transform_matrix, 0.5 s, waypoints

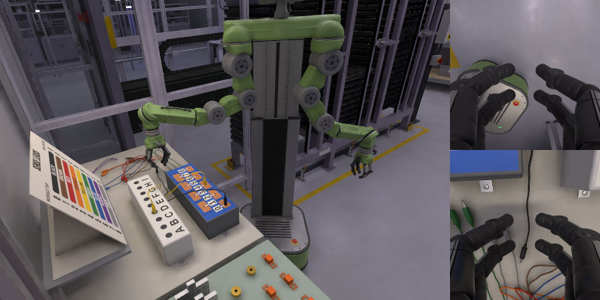R 289 -577 924, 8 2 -100, 60 -80 3, 25, tips 18 -21 147, 18 20 147, -18 20 147, -18 -21 147. L 3 489 670, 0 1 -100, 89 47 0, 24, tips 18 20 146, 18 -20 147, -18 -20 147, -18 20 147. Base. Camera 1338 -123 1586, -87 -11 -49, -9 99 -6
right matrix: 0.795 0.602 0.075 0.289 0.602 -0.798 0.023 -0.577 0.074 0.027 -0.997 0.924; gripper: 0.025; thumb: 0.018 -0.021 0.147; index: 0.018 0.020 0.147; middle: -0.018 0.020 0.147; ring: -0.018 -0.021 0.147
left matrix: -0.465 0.885 0.000 0.003 0.885 0.465 0.008 0.489 0.007 0.003 -1.000 0.670; gripper: 0.024; thumb: 0.018 0.020 0.146; index: 0.018 -0.020 0.147; middle: -0.018 -0.020 0.147; ring: -0.018 0.020 0.147
base: 0.000 0.000 0.000

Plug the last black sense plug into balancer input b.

right matrix: 0.920 0.367 0.138 0.225 0.362 -0.930 0.057 -0.627 0.149 -0.002 -0.989 0.862; index: 0.018 0.021 0.147
left matrix: -0.465 0.885 0.000 0.003 0.885 0.465 0.008 0.489 0.008 0.004 -1.000 0.670; gripper: 0.023; ring: -0.018 0.019 0.147
